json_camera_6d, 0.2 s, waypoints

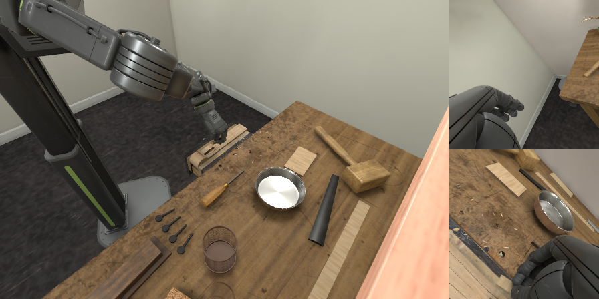R -26 -38 794, -9 63 77, 76 55 -35, 0, tips 13 35 104, 19 46 103, 6 49 105, -8 34 48, -18 35 43. L -115 -557 590, -1 68 73, -95 22 -22, 81, tips 13 10 103, 18 -89 104, 3 -90 105, -11 -90 102, -24 -88 86. Camera 1518, 1 -68 -73
{"right": {"position": [-0.026, -0.038, 0.794], "rotation": [0.644, -0.554, 0.528, 0.759, 0.547, -0.353], "gripper": 0.000, "thumb": [0.013, 0.035, 0.104], "index": [0.019, 0.046, 0.103], "middle": [0.006, 0.049, 0.105], "ring": [-0.008, 0.034, 0.048], "little": [-0.018, 0.035, 0.043]}, "left": {"position": [-0.115, -0.557, 0.590], "rotation": [0.311, 0.695, -0.649, -0.950, 0.220, -0.219], "gripper": 0.081, "thumb": [0.013, 0.010, 0.103], "index": [0.018, -0.089, 0.104], "middle": [0.003, -0.090, 0.105], "ring": [-0.011, -0.090, 0.102], "little": [-0.024, -0.088, 0.086]}}

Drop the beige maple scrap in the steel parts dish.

{"right": {"position": [0.019, -0.015, 0.752], "rotation": [0.651, -0.549, 0.524, 0.756, 0.533, -0.381], "gripper": 0.000, "thumb": [0.014, 0.046, 0.099], "index": [0.018, 0.044, 0.103], "middle": [0.005, 0.041, 0.102], "ring": [-0.008, 0.035, 0.047], "little": [-0.018, 0.034, 0.043]}, "left": {"position": [-0.115, -0.556, 0.590], "rotation": [0.311, 0.695, -0.649, -0.950, 0.221, -0.219], "gripper": 0.081, "thumb": [0.013, 0.010, 0.103], "index": [0.018, -0.089, 0.104], "middle": [0.003, -0.090, 0.105], "ring": [-0.011, -0.090, 0.102], "little": [-0.024, -0.088, 0.086]}}
